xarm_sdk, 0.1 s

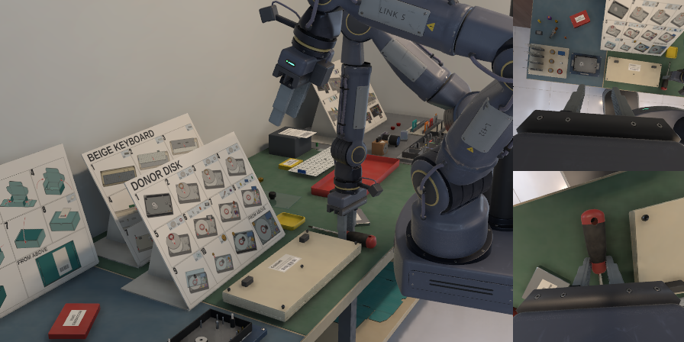R 339 -159 19, 0 0 -100, 34 94 0, 27. L 327 328 462, 38 -6 -92, -15 -99 0, 48. Base. Camera -45 1360 754, 36 -87 -34, -93 -37 -2
right.set_servo_cartesian([339.1, -159.3, 18.5, 179.9, 0.1, 160.4])
right.set_gripper_position(205)
left.set_servo_cartesian([327.3, 328.3, 461.6, 179.8, -22.7, -8.3])
left.set_gripper_position(369)
base.move(0.0, 0.0, 0.0)

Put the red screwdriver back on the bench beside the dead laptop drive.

right.set_servo_cartesian([339.2, -159.5, 18.4, 179.9, 0.0, 160.4])
right.set_gripper_position(3)
left.set_servo_cartesian([330.5, 325.4, 455.2, 179.7, -22.3, -8.3])
left.set_gripper_position(372)
